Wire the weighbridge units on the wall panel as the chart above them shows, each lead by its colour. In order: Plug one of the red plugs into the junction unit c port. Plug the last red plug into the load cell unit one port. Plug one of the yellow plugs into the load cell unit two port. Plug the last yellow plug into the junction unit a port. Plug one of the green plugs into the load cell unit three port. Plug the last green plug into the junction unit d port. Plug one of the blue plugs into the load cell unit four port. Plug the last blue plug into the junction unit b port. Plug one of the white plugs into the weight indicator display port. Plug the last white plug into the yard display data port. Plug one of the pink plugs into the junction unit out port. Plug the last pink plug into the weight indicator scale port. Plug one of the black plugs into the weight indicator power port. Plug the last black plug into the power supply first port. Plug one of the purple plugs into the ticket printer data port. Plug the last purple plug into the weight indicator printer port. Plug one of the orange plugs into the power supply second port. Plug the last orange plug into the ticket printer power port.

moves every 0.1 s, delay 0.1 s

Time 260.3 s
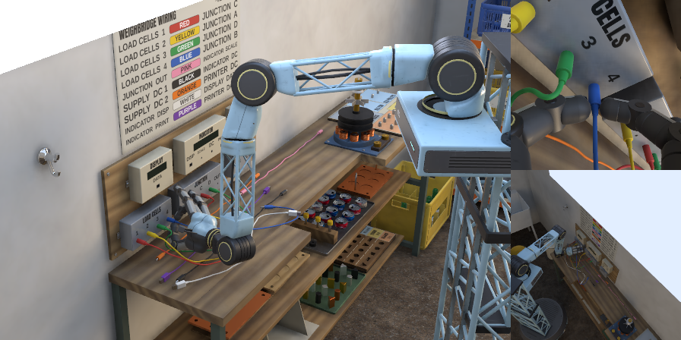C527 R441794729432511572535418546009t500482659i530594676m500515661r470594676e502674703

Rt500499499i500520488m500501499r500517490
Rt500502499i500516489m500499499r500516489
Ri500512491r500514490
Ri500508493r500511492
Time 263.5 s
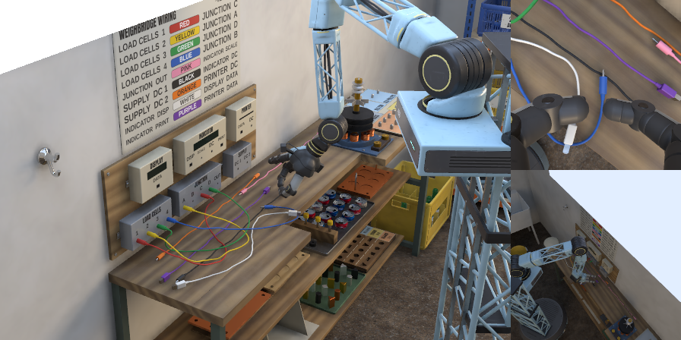C527 R523797784443582507493487599013t500481658i530623658m500517660r470622659e557625786

R488526508499500499500
R489519506
R493510504
R498503501500500500500
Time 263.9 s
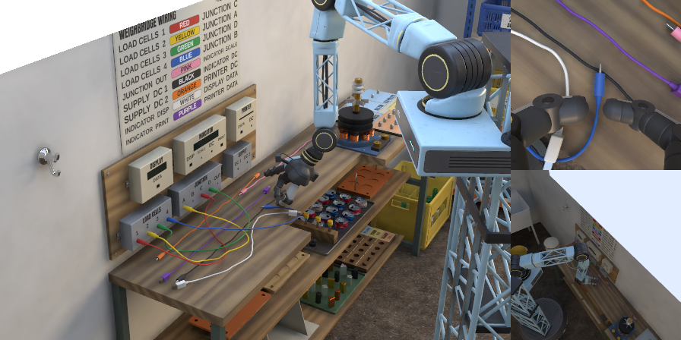C527 R519808788445583503492491599013t500481658i530623658m500517660r470622659e559635790

Re497500498
hold
hold
R497505502500501500500
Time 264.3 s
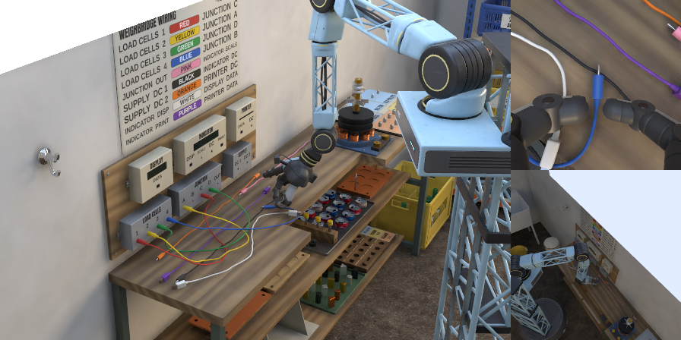C527 R519809788445583503492491599013t500481658i530623658m500517660r470622659e558636790

R495510504
R494513503500501500500
R496511503500501500500
R498510500
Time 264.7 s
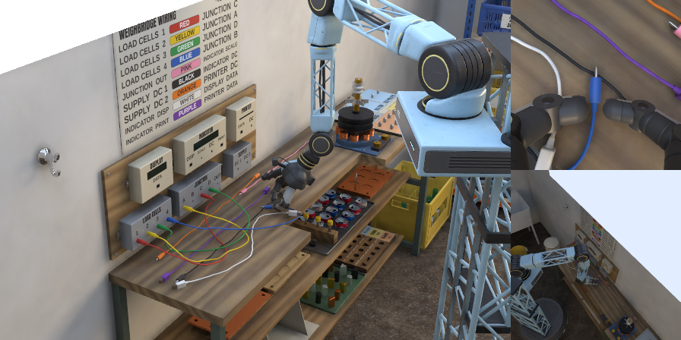C527 R517812789445583503493491599013t500481658i530623658m500517660r470622659e558639790

R500509500
hold
R500502500r500502498
Rr500502498
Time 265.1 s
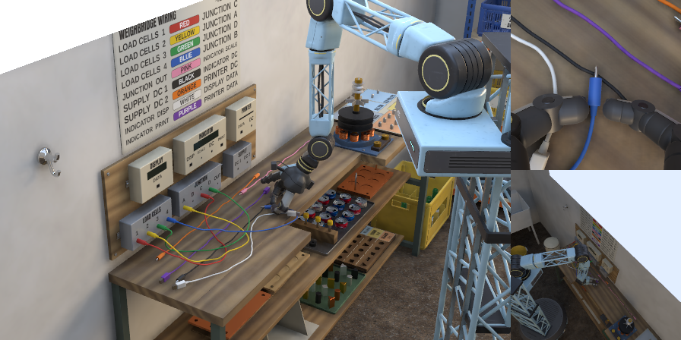C527 R517815789445583504493491599012t500481658i530623658m500517660r470623659e557642790

Rr500502497
Rr500503497
Rt500503501m500496500r500502498
Rt500504501m500495500
Rm500495500
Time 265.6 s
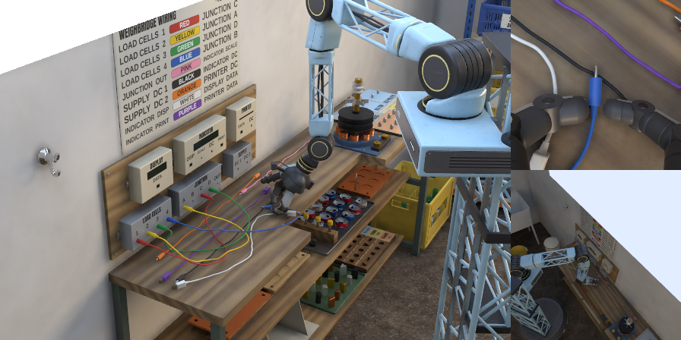C527 R517815789445583504493491599011t500482658i530623658m500516660r470623658e557642790

Rt500504500m500495500
Rt500501499m500497498r500501499
Rt500503498i500499501m500493496r500499501
Rt500504497i500497503m500492495r500497502
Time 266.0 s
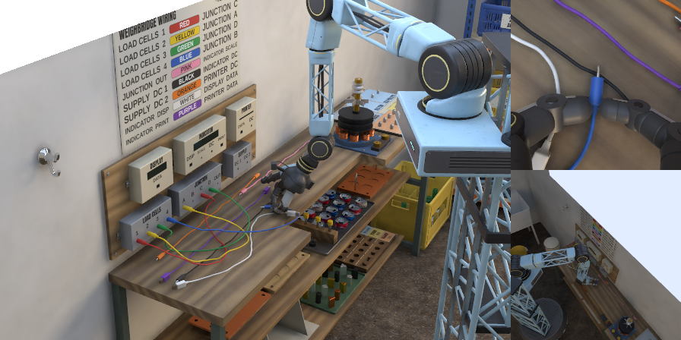C527 R517815789445583504493491599006t500484658i530623658m500513661r470623659e557642790

Rt500505497i500496504m500491495r500496503
Ri500495504r500495504
Rt500506497i500496503m500490495r500495504
Ri500497502m500489494
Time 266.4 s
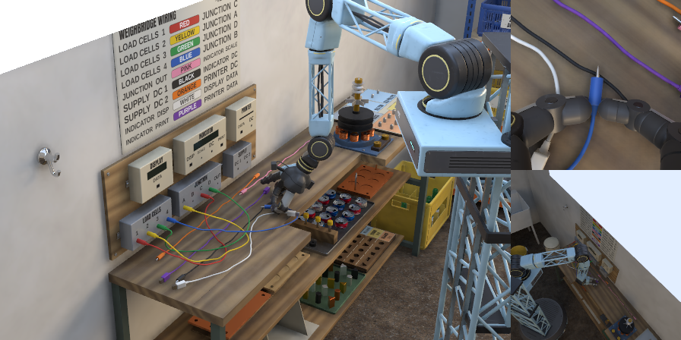C527 R517815790445583505493490599005t500484658i530619662m500512660r470621661e556642790

Rt500507497r500495504
Rt500507496i500501499m500488493
hold
Rt500508495i500503498m500486492r500495504
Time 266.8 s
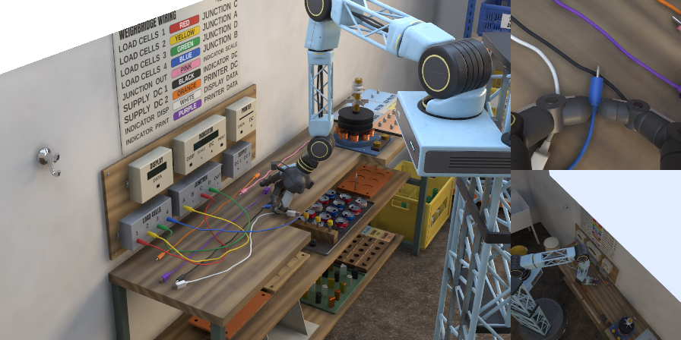C527 R517815790445584505493489599005t500484658i530611668m500512660r470619662e556642789

hold
Rt500509495i500502498m500485491r500494505
hold
Rt500510494i500499500m500483490r500493505
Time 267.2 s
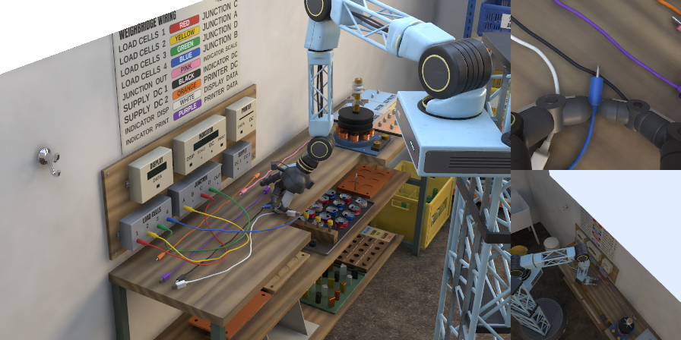C527 R517815790445584506493489599005t500484658i530613667m500512660r470618662e555642789

Rt500511494i500495503
Ri500492505m500482489r500492506
hold
Rt500512493i500493504m500480488
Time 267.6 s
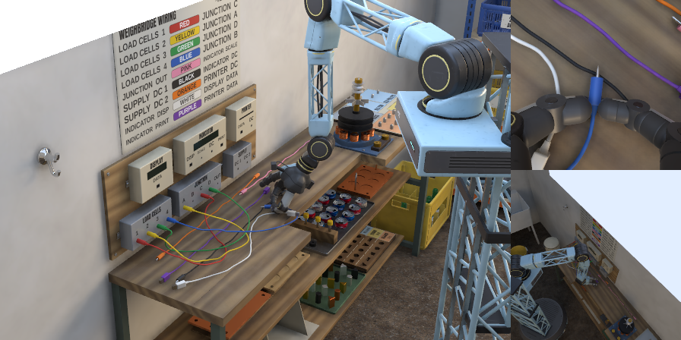C527 R517815790445584505493489599005t500484658i530608669m500512661r470619662e555642789

Rt500513492i500497502m500480487
R500501499i500499500m500479487r500493505
R500500499t500514492i500501499m500478486r500494505
R500499499t500514491i500502499
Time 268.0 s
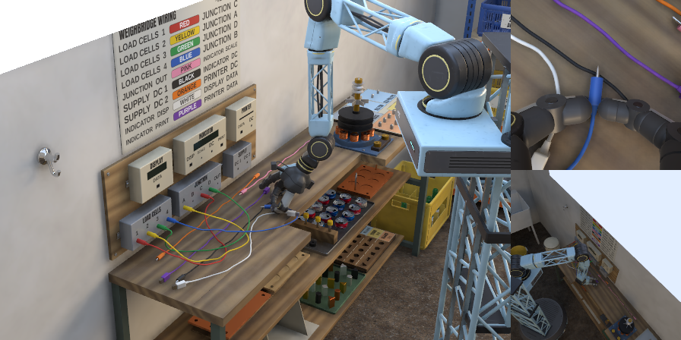C527 R517815790445584505493489599005t500484658i530603673m500512661r470619662e555642789

R500498499t500515491m500477485r500493505
R500495499m500476484r500495504
R502486498
R503477497499500500500t500516490m500475483r500495503
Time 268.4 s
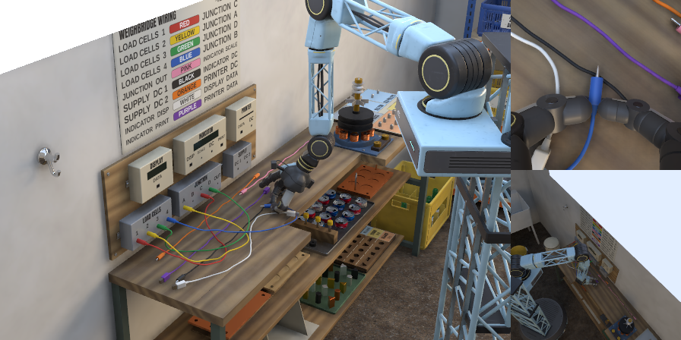C527 R517814789445584505493490599005t500484659i530605672m500512661r470616665e556641789

R501467494503502499500i500498501m500474482r500497502
R497461491506505499500t500514491i500496502m500478486r500495503
R491460487509507498500t500512493i500495503m500480488r500492505e459461457
R488463487511509497500t500515491i500495503m500477485e453465449
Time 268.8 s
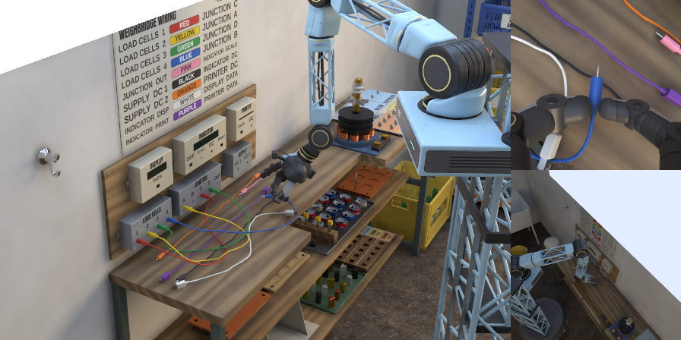C527 R517802787446584509496487599005t500484659i530603672m500512661r470611668e553629785

R484468486513509497500t500517489i500496502m500474482r500493504e457471450
R481474483514509497500t500519487i500498501m500472479r500495503e465480455
R480480481514509497500m500471478e467487457
R476486478513510497500t500520486m500470477r500497501e466494456
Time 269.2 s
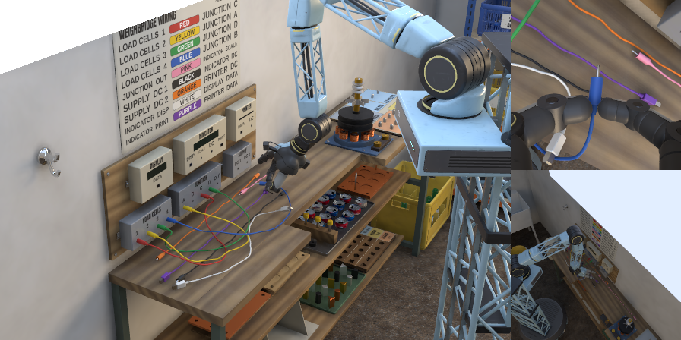C527 R511789782451582528507471596005t500484659i530598675m500512661r470602673e538617766

R474491475513510497500r500499500e466501456
R471495473514510497500i500500499m500469476e467508458
R470498472514509497500t500521485r500498501e471514465
R468500470514510497500i500499500m500468475r500497501e475521472
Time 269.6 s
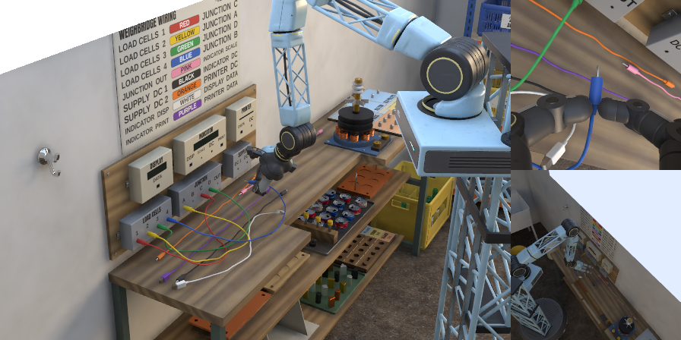C527 R502784773459577548518455587005t500484659i530598675m500512661r470600674e526616750

R467502468515511496500e474526470
R465502467516511496500t500522484i500498501m500467474r500497501
R464504465516511496500
R463508465516511497500
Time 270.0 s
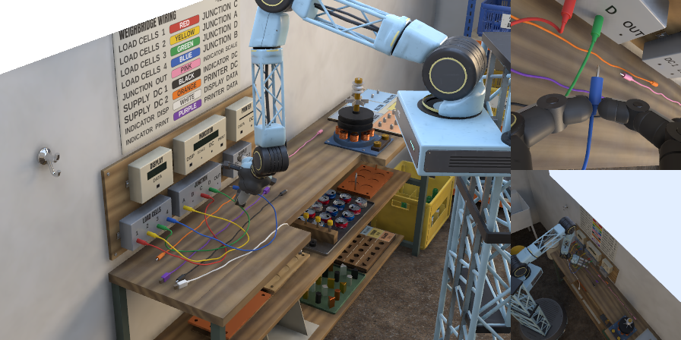C527 R489784761470567568527438574005t500484659i530597675m500512661r470597675e515625737

R466516470516511497500
R469524477515511497500i500498501m500466473r500499501
R471524489512508498500t500521485m500467475r500498501e484551462
R472518501507505499500t500519486i500497501m500470477e491536476
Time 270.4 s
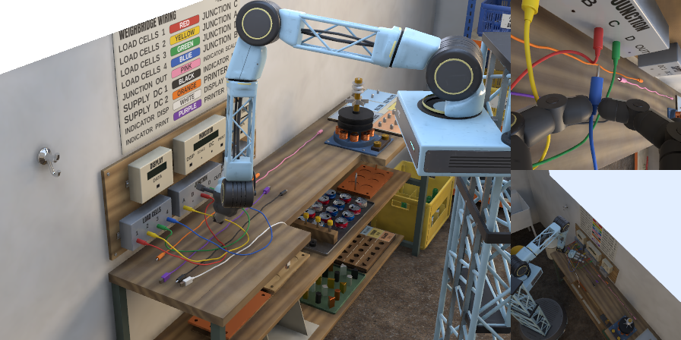C527 R476789750485552584534423554005t500484659i530596676m500512661r470596676e504642715

R475510510t500517489i500497501m500474482r500497501e497520493
R479506513t500518488i500498501m500472480
R487504509500499500500t500520486i500501500m500469477r500499500
R493500503t500522484m500467474r500501500
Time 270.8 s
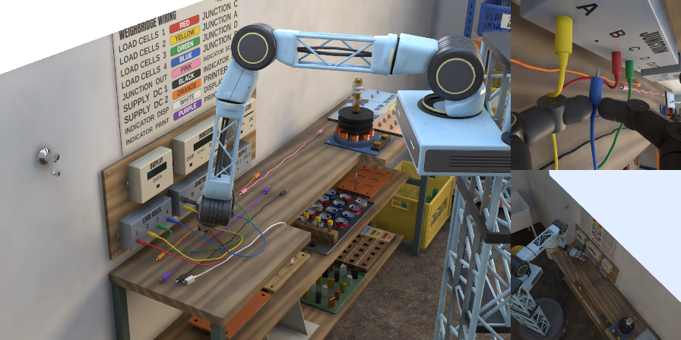C527 R466795752490547588536419547005t500484659i530593677m500512661r470593677e502653710

Rt500523483m500465472
hold
hold
hold
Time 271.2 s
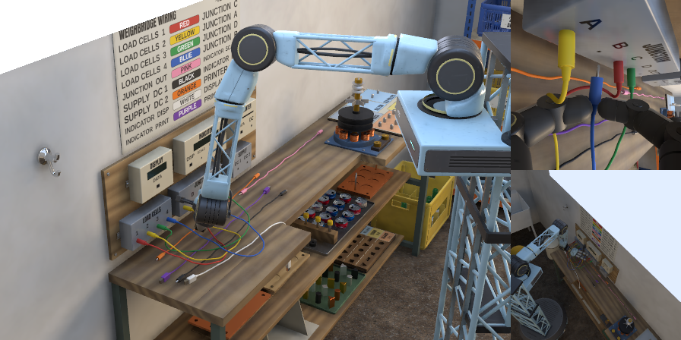C527 R464795752489547588535419547005t500484659i530594677m500512661r470594677e502653710

hold
hold
hold
hold
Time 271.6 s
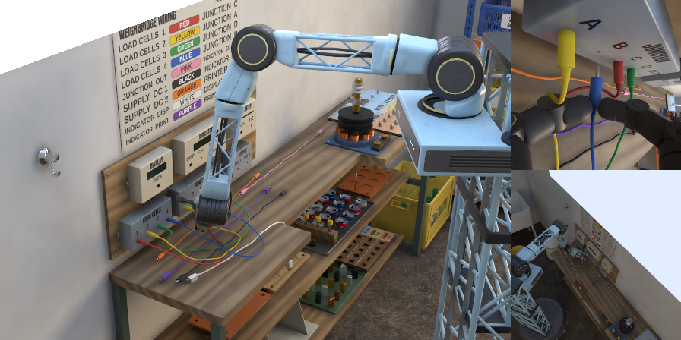C527 R464795752489547588535419547004t500484659i530594677m500512661r470594677e502653710

hold
Rm500466473
Rt500520486i500498501m500470478r500498500
Rt500517489i500494502m500474482r500495502
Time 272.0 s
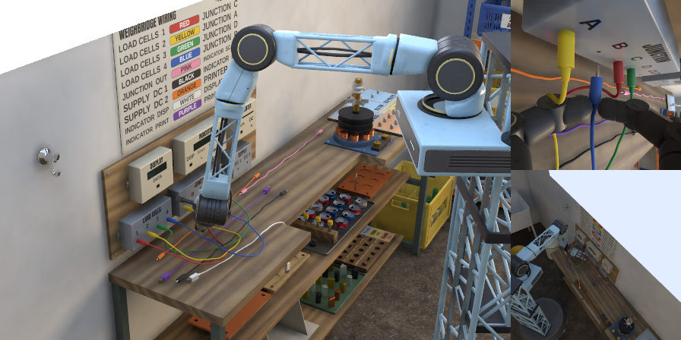C527 R464795752489547588535419547004t500484659i530594677m500512661r470594677e502653710

Rt500514492m500479487r500495502
Rt500513492i500498501m500481488r500498501
Ri500502499r500502499
hold
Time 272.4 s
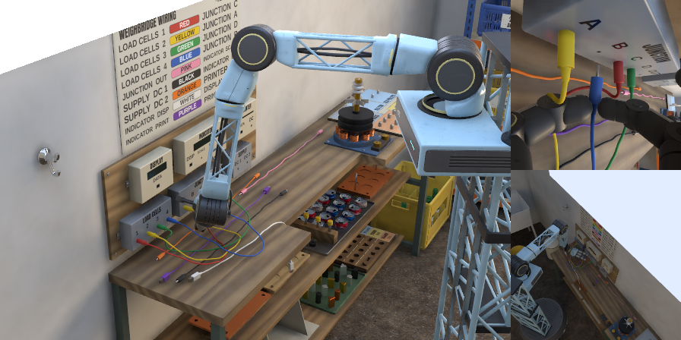C527 R464795752489547588535419547004t500484659i530589678m500512662r470590678e502653710

Ri500503499r500504498
R499500501
R497500502
R496500503
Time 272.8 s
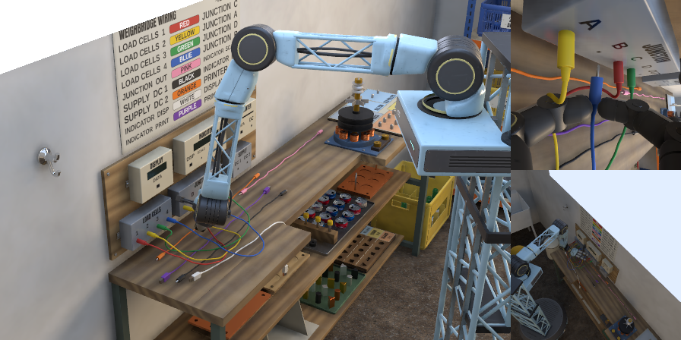C527 R464795752489547588535419547004t500484659i530593677m500512662r470593677e502653710

R495500504
R495500504t500515491i500501499m500478486r500501500
R495499503t500517489m500475483
R496499502t500519488m500472480
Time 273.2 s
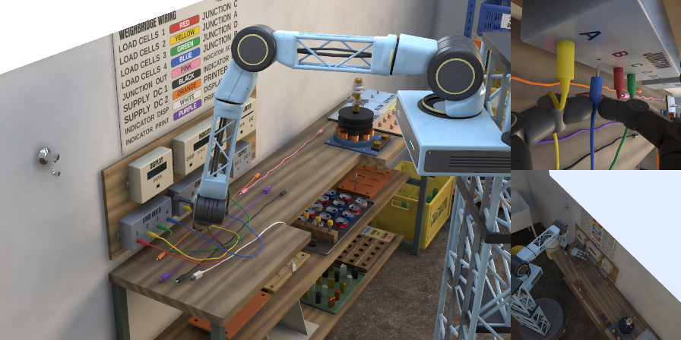C527 R462795754489547588535419547004t500484659i530593677m500512662r470594676e502654710

R497498503t500521486m500469477
R498498503t500523484m500466474
R499496503t500524483m500465472
R498497502
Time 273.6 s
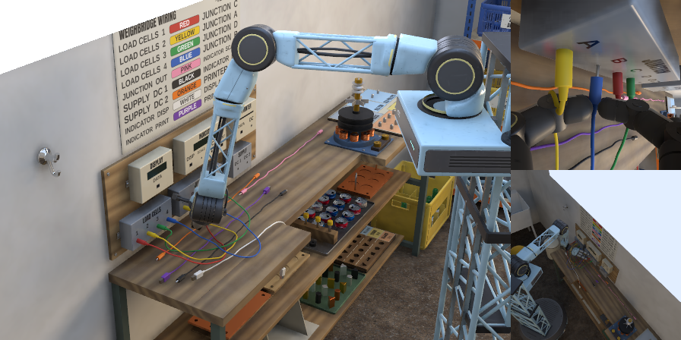C527 R461794754489547588535419547004t500485660i530594676m500512662r470595676e502654711

R497497503
R496498503
hold
hold
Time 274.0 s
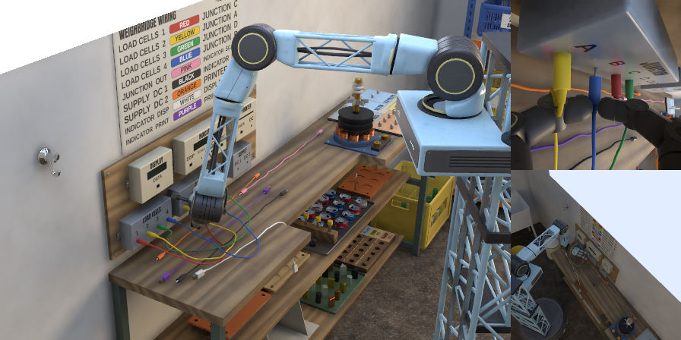C527 R460794755489547588535419548004t500484660i530594676m500512662r470595676e502653711

hold
hold
hold
hold
